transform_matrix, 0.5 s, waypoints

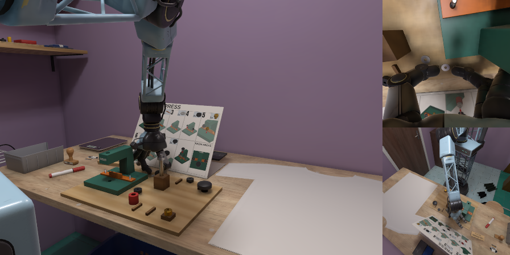R 746 485 20, 1 1 -100, -5 100 1, 24, tips 0 -26 157, 30 125 157, 0 21 160, -30 121 160. Base. Camera 140 -244 405, 73 65 -21, 66 -75 0
matrix: -0.999 -0.048 0.006 0.746 -0.048 0.999 0.007 0.485 -0.007 0.007 -1.000 0.020; gripper: 0.024; thumb: 0.000 -0.026 0.157; index: 0.030 0.125 0.157; middle: 0.000 0.021 0.160; ring: -0.030 0.121 0.160
base: 0.000 0.000 0.000

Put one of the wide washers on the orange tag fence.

matrix: -0.999 -0.048 0.007 0.746 -0.048 0.999 0.008 0.485 -0.007 0.007 -1.000 0.015; thumb: 0.000 -0.024 0.158; middle: 0.000 0.022 0.160; ring: -0.030 0.125 0.157
